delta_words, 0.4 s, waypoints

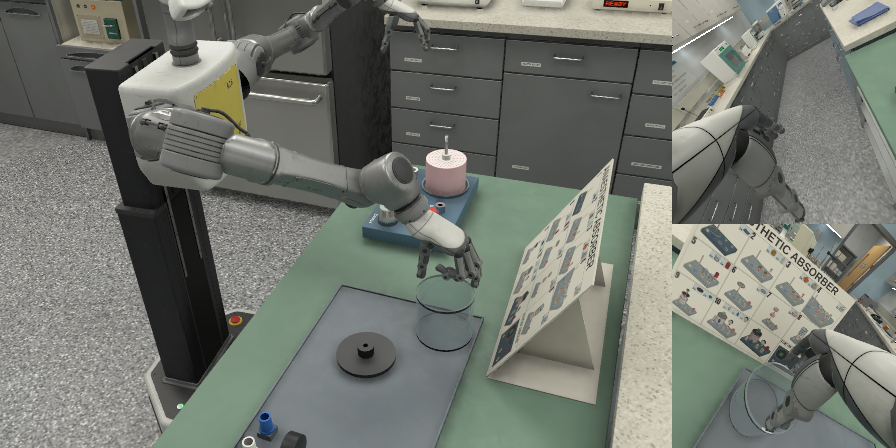R 159 810 996, 0 100 0, 89 0 -45, 64, tips 10 2 136, 17 105 132, 5 59 105, -12 47 90. L 153 680 1890, -1 100 0, -100 -1 -5, 104, tips 9 10 133, 25 -112 135, 7 -113 135, -11 -113 131. Base. Camera 954, -4 56 83, 100 7 0

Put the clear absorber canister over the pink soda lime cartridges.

R open 40t495459479i508537480m501580509r501594520 L right 0 B500500500
